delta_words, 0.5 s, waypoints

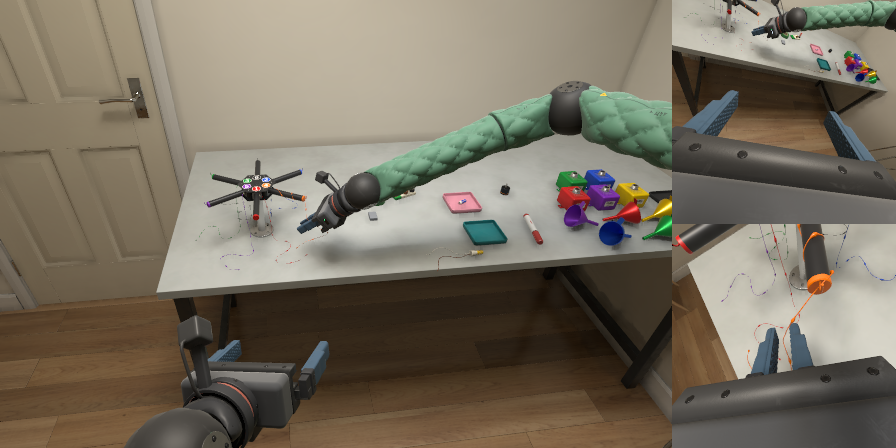R -79 693 922, -72 66 20, 28 1 96, 16. L -71 454 340, 26 44 86, 96 -22 -18, 110. Camera 1582, 1 60 80, 100 -1 0

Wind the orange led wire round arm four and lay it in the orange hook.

R right 25 down 15 near 56 tipnear 1 ccw 2 L right 0
